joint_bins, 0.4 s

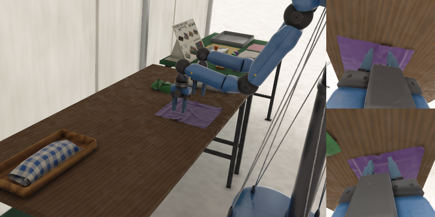R joints -17 20 80 0 -100 109, 538 -77 864, 0 0 -100, -100 4 0, 42. L joints -2 19 82 0 -101 90, 550 200 863, -1 1 -100, 100 -4 -1, 42. Torso joints 732. Base. Camera -20 1900 1632, 33 -86 -40, -92 -39 7

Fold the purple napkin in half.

121 121 122 128 141 136 115 125 120 124 130 140 129 113 128 128 128 128
